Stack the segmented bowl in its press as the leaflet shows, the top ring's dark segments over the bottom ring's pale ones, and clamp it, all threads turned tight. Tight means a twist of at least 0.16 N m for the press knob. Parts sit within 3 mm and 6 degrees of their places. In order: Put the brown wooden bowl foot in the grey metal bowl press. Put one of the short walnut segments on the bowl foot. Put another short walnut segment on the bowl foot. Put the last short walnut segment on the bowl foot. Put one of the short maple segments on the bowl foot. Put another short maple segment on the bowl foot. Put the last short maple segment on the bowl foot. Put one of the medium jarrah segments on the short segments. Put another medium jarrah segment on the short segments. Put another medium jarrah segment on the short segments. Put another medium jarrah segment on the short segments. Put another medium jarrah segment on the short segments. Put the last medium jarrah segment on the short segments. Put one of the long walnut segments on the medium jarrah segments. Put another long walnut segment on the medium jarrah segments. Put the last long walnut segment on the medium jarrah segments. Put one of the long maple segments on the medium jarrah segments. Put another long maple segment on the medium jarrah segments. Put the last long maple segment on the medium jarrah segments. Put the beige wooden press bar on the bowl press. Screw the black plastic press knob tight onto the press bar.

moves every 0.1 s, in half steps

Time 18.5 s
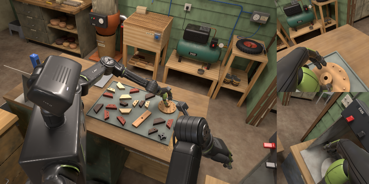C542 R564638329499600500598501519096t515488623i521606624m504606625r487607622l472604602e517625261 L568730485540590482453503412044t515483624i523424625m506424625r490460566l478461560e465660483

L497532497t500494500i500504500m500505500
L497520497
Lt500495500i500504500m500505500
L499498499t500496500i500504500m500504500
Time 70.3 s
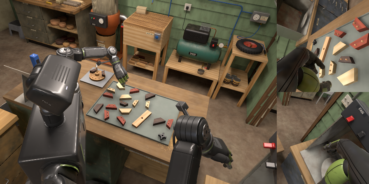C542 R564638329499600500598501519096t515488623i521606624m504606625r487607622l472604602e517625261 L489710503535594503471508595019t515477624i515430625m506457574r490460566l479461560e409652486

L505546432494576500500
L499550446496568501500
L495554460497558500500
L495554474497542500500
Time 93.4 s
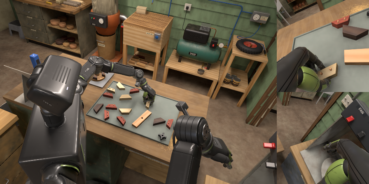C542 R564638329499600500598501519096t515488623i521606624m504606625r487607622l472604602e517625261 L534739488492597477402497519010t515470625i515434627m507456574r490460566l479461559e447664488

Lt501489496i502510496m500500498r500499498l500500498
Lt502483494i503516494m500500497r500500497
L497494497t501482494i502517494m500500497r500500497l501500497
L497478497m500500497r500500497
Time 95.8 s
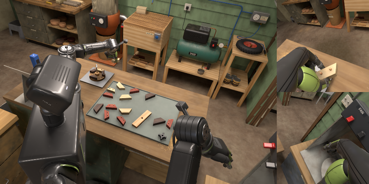C542 R564638329499600500598501519096t515488623i521606624m504606625r487607622l472604602e517625261 L468701560522597511557497418008t515469624i515435625m507455563r490457556l478459551e410648486

L374488506499420501500
L376492494499418501500
L382496483499420501500
L389500473499420501500e489504497
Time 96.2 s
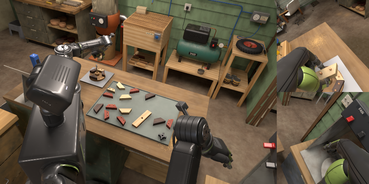C542 R564638329499600500598501519096t515488623i521606624m504606625r487607622l472604602e517625261 L441699561512597522593497464008t515469624i515435625m507455563r490457556l478459551e406647485

L400508467499422501500e493508498
L422538467499434501500
L447568473499452501500
L474588484499474501500
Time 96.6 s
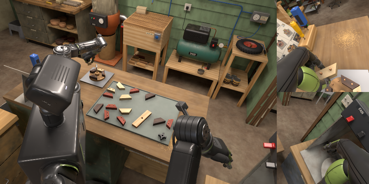C542 R564638329499600500598501519096t515488623i521606624m504606625r487607622l472604602e517625261 L424705556501597525600497508008t515469624i515435625m507455563r490457556l478459551e405649485

L490588493499490499500
L499574496499498499500
L499554496
L499528496
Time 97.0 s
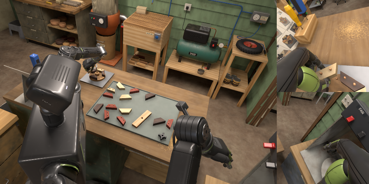C542 R564638329499600500598501519096t515488623i521606624m504606625r487607622l472604602e517625261 L422724555499597524599497516008t515469624i515435625m507455563r490457556l478459551e410650486

hold
L500498497
hold
hold
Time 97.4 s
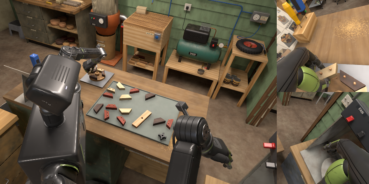C542 R564638329499600500598501519096t515488623i521606624m504606625r487607622l472604602e517625261 L422726554499597524599497516008t515469624i515435625m507455563r490457556l478459551e411650486

L500500497
L501506499501498501500
L503508497
L503508497503498500500
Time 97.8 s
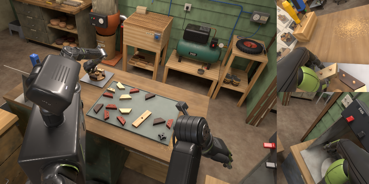C542 R564638329499600500598501519096t515488623i521606624m504606625r487607622l472604602e517625261 L423727555498597525599498517008t515469624i515435625m507455563r490457556l478459551e412650487

L503506497503498500500
L504506499
L504506499500498500500
L504506499
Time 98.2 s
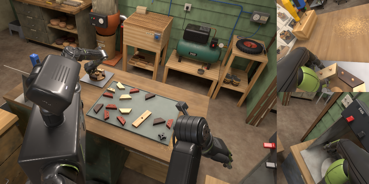C542 R564638329499600500598501519096t515488623i521606624m504606625r487607622l472604602e517625261 L424729555498597525598498518008t515469624i515435625m507455563r490457556l478459551e414651487

L504506499
L501504499
L500502497
L500502497
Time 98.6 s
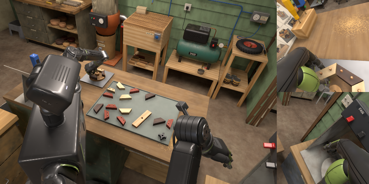C542 R564638329499600500598501519096t515488623i521606624m504606625r487607622l472604602e517625261 L424731555497597525598498518008t515469624i515435625m507455563r490457556l478459551e416651488

L500502497
L499504499
L499506499
L499508499
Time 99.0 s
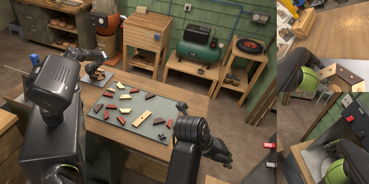C542 R564638329499600500598501519096t515488623i521606624m504606625r487607622l472604602e517625261 L424732555497597525598498519008t515469624i515435625m507455563r490457556l478459551e417652488

L500506497
hold
hold
hold
Lt501489497i502511497
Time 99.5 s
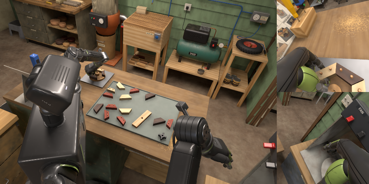C542 R564638329499600500598501519096t515488623i521606624m504606625r487607622l472604602e517625261 L424733555497597526598498519009t516469624i515435625m507455563r490457556l478459551e417652488

L497500497t500497499i500503499
Lt500502500i500499500
Lt500504500i500497500
Lt500506500i500495500m500500501r500501501l500500501
Lt500507500i500495500m500501506r500502504l500501503
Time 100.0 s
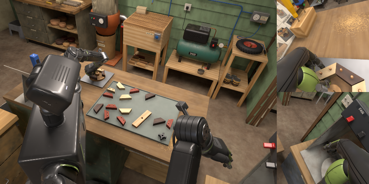C542 R564638329499600500598501519096t515488623i521606624m504606625r487607622l472604602e517625261 L424734555497597525598498518014t515472624i515431625m507455563r490458557l478459551e417652488

Lt500507500i500498500m500502507
Lt500506500m499501507r500501506l501502505
L500494497t499506500m499500506l500500503
L500490497m500500502r500500504l500500503
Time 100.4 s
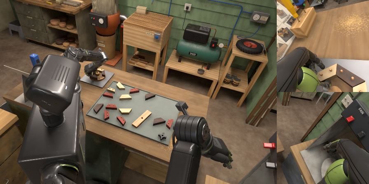C542 R564638329499600500598501519096t515488623i521606624m504606625r487607622l472604602e517625261 L424733555497597525598498519017t515476624i515429625m506457572r490459563l478460556e417652488

L500480497t500506501m500500502
L500466497t500505501m500499502r500500502l501500502
L500448497500504500500
L504438493497510500500t500499500r500500501
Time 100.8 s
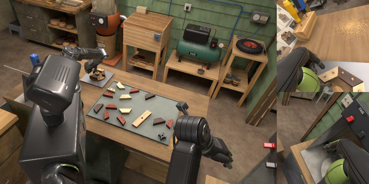C542 R564638329499600500598501519096t515488623i521606624m504606625r487607622l472604602e517625261 L425725555498597525599498516022t515480625i515429625m506456574r490459565l479460559e413650487

L515446483491530503500t500497500l500501501
L529460473486552505500t500496500e457494486
L538472464481566507500e458496485
L542482460481570507500e465492486
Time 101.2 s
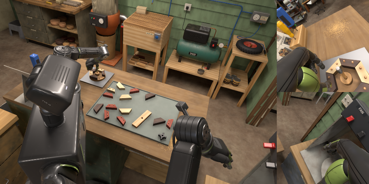C542 R564638329499600500598501519096t515488623i521606624m504606625r487607622l472604602e517625261 L432718548502599514597501477019t515477624i515429625m506456574r490459566l478461559e404649484

L544490459483570511500e472492488
L545496457484572512500
L547500456485572514500
L545502455488572517500
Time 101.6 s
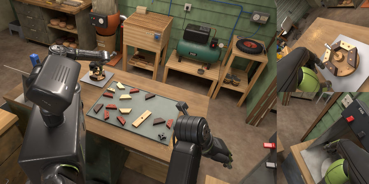C542 R564638329499600500598501519096t515488623i521606624m504606625r487607622l472604602e517625261 L442717539496600502571504429018t515476624i515429625m506456574r490459566l478461559e399647482

L547504456491570520500
L548506455494570520500
L552510453497572520500
L554512455498570518500
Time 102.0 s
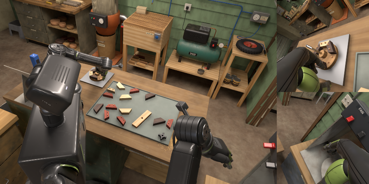C542 R564638329499600500598501519096t515488623i521606624m504606625r487607622l472604602e517625261 L452720529482598504523508403018t515476624i515429625m506456574r490459566l478461559e398644481

L556516455501568518500e510504505
L559520455504566518500
L556524458504558516500
L548526463507550513500
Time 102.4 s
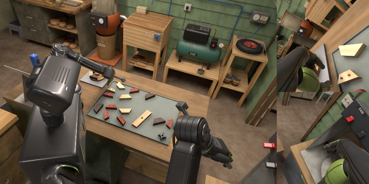C542 R564638329499600500598501519096t515488623i521606624m504606625r487607622l472604602e517625261 L464725521473595517476510403018t515476624i515429625m506456574r490459566l478461559e402645483

L536530471505536509500
L523532478503524506500
L510520488501512501500
hold
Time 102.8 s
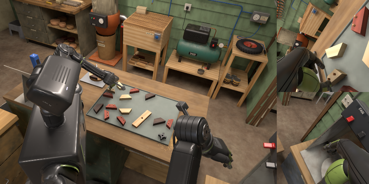C542 R564638329499600500598501519096t515488623i521606624m504606625r487607622l472604602e517625261 L469730518473593523461511409018t515476624i515429625m506456574r490459566l478461559e406646485

hold
L499496499
L500500500
L500514500
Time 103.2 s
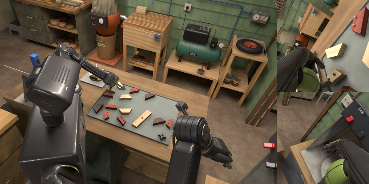C542 R564638329499600500598501519096t515488623i521606624m504606625r487607622l472604602e517625261 L469731518473594523461512409018t515476624i515429625m506456574r490459566l478461559e407646485

L499530501
L497536500
L496534498t500495500i500505500
L497520497
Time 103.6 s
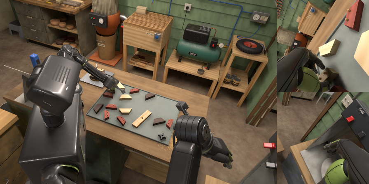C542 R564638329499600500598501519096t515488623i521606624m504606625r487607622l472604602e517625261 L469738518473593523461511409017t515475625i515430625m506456574r490459566l478461559e411648486

Lt500495500i500505500
Lt500495500i500505500
Li500505500
Lt500496499i500505499
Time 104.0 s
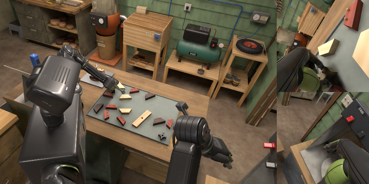C542 R564638329499600500598501519096t515488623i521606624m504606625r487607622l472604602e517625261 L469739518473594523461511409010t515471625i515435626m506456574r490459566l478461559e411648487

Lt501490497i502511497m500500497r500500498l501499498
Lt502484494i503516494r500500497
L497494497t502483494i503516494m500500497r500500497l501499497
L497480497t501481494i502517494m500500497r500500497
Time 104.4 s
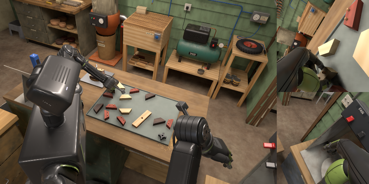C542 R564638329499600500598501519096t515488623i521606624m504606625r487607622l472604602e517625261 L469738518473593523461511409008t515470624i516437625m506456571r490459563l479460557e411648487

L499460499m500500497r500500497l500500498
L496440504500496500500m500500497r500500497l500500498
L487430515500488500500t502482495m500500497l500500498
L468432544500468500500m500500497r500499497l500499498
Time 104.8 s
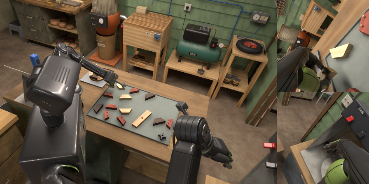C542 R564638329499600500598501519096t515488623i521606624m504606625r487607622l472604602e517625261 L467726521472593522467512406008t515470624i515437625m507456567r490459559l479460554e405645485

L451440574500448500500
L441456586500432500500m500500497r500499498l500499498e511516506
L438470583501426501500
L441482575501424501500m500499498r500499498l500499498
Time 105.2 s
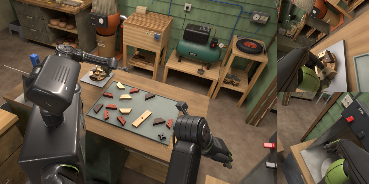C542 R564638330499600500598501519096t515488623i521606624m504606625r487607622l472604602e517625261 L454718539464593505517512402009t515470624i515437625m507456564r490458557l478459552e407647485

L447492564501426501500
L459506547501434501500
L469520535501444501500
L481534521503464500500
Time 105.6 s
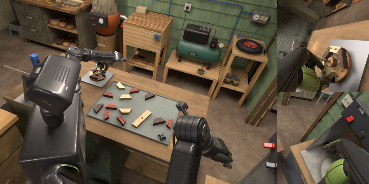C542 R564638329499600500598501519096t515488623i521606624m504606625r487607622l472604602e517625261 L446721548466593488559511420009t515470624i515437625m507455563r490458556l478458551e419651488

L490538510503482500500
L496524501
hold
hold
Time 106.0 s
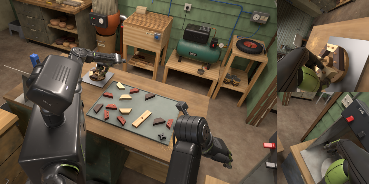C542 R564638329499600500598501519096t515488623i521606624m504606625r487607622l472604602e517625261 L446726549466593487562512423009t515470624i515437625m507455563r490458556l478458551e423653489

hold
L499498499500500500500
L497502500
L496506501496500498500
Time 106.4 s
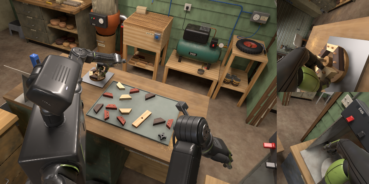C542 R564638329499600500598501519096t515488623i521606624m504606625r487607622l472604602e517625261 L446726549466593487562512423009t515470624i515437625m507455563r490458556l478458551e423653489

L497508503
L497508503496500498500
L497506500496500498500
L496506501496500498500
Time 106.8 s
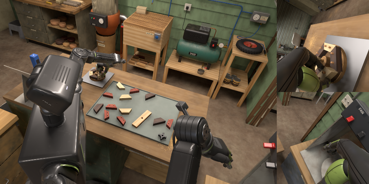C542 R564638329499600500598501519096t515488623i521606624m504606625r487607622l472604602e517625261 L445729550467593483563508422009t515470624i515437625m507455563r490458556l478458551e425653489

L496506501
L494506503
L496504501
L497504500
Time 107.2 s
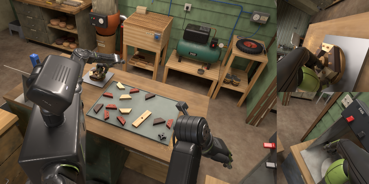C542 R564638329499600500598501519096t515488623i521606624m504606625r487607622l472604602e517625261 L445731551467593483562507422009t515470624i515437625m507455563r490458556l478458551e426654489

L497502500
L496502498
L497504497
L499506496
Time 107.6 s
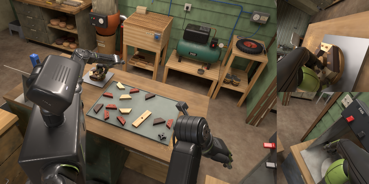C542 R564638329499600500598501519096t515488623i521606624m504606625r487607622l472604602e517625261 L444732551468593483562507422009t515470624i515437625m507455563r490458556l478458551e426654489

L500506497
L499506499
hold
L499500499
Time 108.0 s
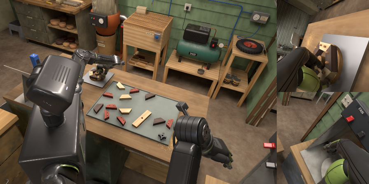C542 R564638329499600500598501519096t515488623i521606624m504606625r487607622l472604602e517625261 L444733551467593483563507422009t515470624i515437625m507455563r490458556l478458551e427655489

L499498499
hold
hold
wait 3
L497496497500504500500
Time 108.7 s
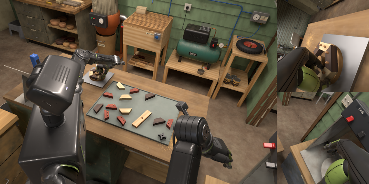C542 R564638329499600500598501519096t515488623i521606624m504606625r487607622l472604602e517625261 L444733551467593483563507422009t515470624i515437625m507455563r490458556l478458551e427655489

L496496493500510500500
L495496491501512499500
L493496493501512499500
hold
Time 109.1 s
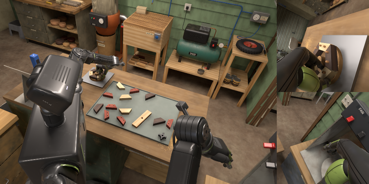C542 R564638329499600500598501519096t515488623i521606624m504606625r487607622l472604602e517625261 L444733550467593486556508417009t516470624i515437625m507455563r490458556l478458551e423653489

hold
hold
hold
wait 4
L499496499500496500500
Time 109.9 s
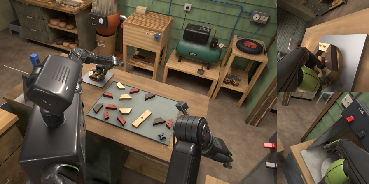C542 R564638329499600500598501519096t515488623i521606624m504606625r487607622l472604602e517625261 L444733550467593486555507417009t516470624i515437625m507455563r490458556l478458551e423653489

L499496499500492500500t500486496i502512497
Lt500495499i501504499
Lt500501500i500499500
L500496497t501503500i500497500
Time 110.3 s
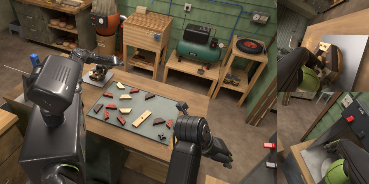C542 R564638329499600500598501519096t515488623i521606624m504606625r487607622l472604602e517625261 L444733550467593485558507419010t516471625i515435625m507455563r490458556l478458551e424654489

Lt500505500i500496500
Lt500506500i500495500m500502503r500500503l500502503
Lt499504500i500497500m500500506r500501503l500501504
Lm500500506r500502507l501502505
